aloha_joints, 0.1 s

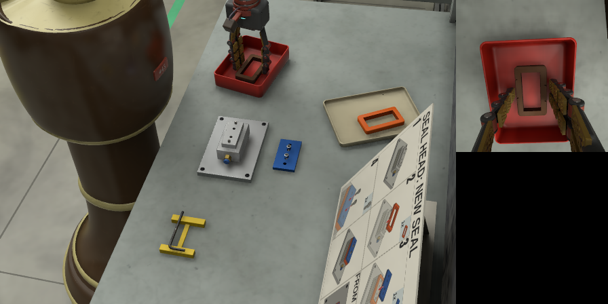R joints -30 11 65 97 1 5 -59, 347 183 879, 1 1 -100, -100 5 -1, 61. Torso joints 403. Camera 929 -1018 1945, -34 61 -72, 91 42 -8
[-0.522, 0.199, 1.143, 1.689, 0.023, 0.095, -1.021, 0.46, 0.403]

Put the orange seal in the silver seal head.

[-0.509, 0.116, 1.096, 1.753, 0.014, 0.161, -1.012, 0.46, 0.403]
